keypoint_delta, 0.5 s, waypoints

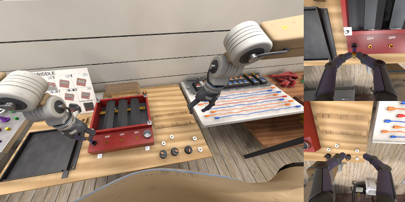R 221 404 273, 0 100 0, 99 0 16, 44, tips 0 -31 146, 0 30 146. L -301 473 167, 0 100 0, 99 0 15, 8, tips 0 12 145, 0 -13 146. Base. Camera 1455, 0 77 64, 100 0 0

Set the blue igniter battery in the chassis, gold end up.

R500500499496500500504499502t500500500i500500500 L499513499494501499509501502t500494498i500510496 B500500500
